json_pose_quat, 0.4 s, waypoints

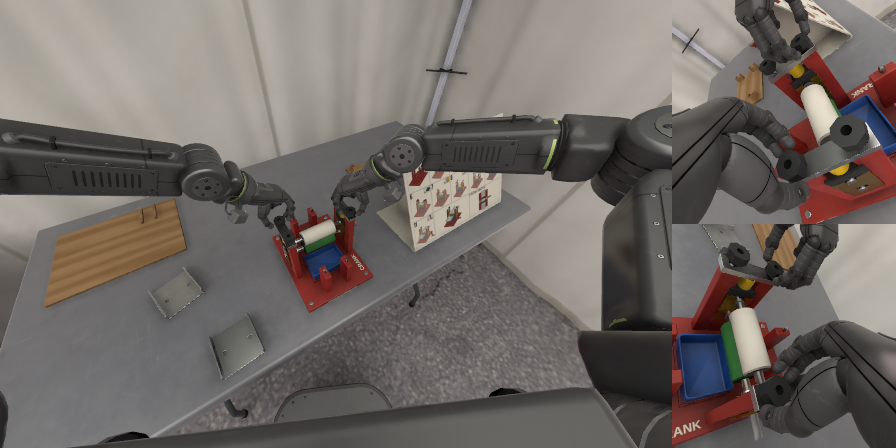R 507 -76 928, 0 -2 -100, 39 92 -2, 30, tips 12 18 104, 20 61 106, 5 61 105, -8 34 55, -18 33 47. L 492 93 928, 0 1 -100, -59 81 1, 31, tips 13 -17 104, 20 -61 105, 6 -61 105, -9 -34 56, -18 -33 50. Base. Camera 130 -7 1333, 64 -6 -77, -9 -100 0
{"right": {"position": [0.507, -0.076, 0.928], "rotation": [0.001, 0.197, 0.980, -0.011], "gripper": 0.030, "thumb": [0.012, 0.018, 0.104], "index": [0.020, 0.061, 0.106], "middle": [0.005, 0.061, 0.105], "ring": [-0.008, 0.034, 0.055], "little": [-0.018, 0.033, 0.047]}, "left": {"position": [0.492, 0.093, 0.928], "rotation": [0.000, 0.310, -0.951, -0.006], "gripper": 0.031, "thumb": [0.013, -0.017, 0.104], "index": [0.020, -0.061, 0.105], "middle": [0.006, -0.061, 0.105], "ring": [-0.009, -0.034, 0.056], "little": [-0.018, -0.033, 0.050]}, "base": [0.000, 0.000, 0.000]}

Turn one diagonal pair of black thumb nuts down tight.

{"right": {"rotation": [0.002, -0.234, 0.972, 0.001], "gripper": 0.020, "thumb": [0.012, 0.022, 0.105], "index": [0.020, 0.054, 0.106], "middle": [0.005, 0.057, 0.106], "ring": [-0.008, 0.034, 0.056], "little": [-0.017, 0.033, 0.050]}, "left": {"position": [0.492, 0.092, 0.929], "rotation": [0.001, 0.631, -0.776, 0.001], "gripper": 0.023, "thumb": [0.013, -0.021, 0.104], "index": [0.020, -0.058, 0.105], "middle": [0.006, -0.056, 0.105], "ring": [-0.008, -0.034, 0.056]}}
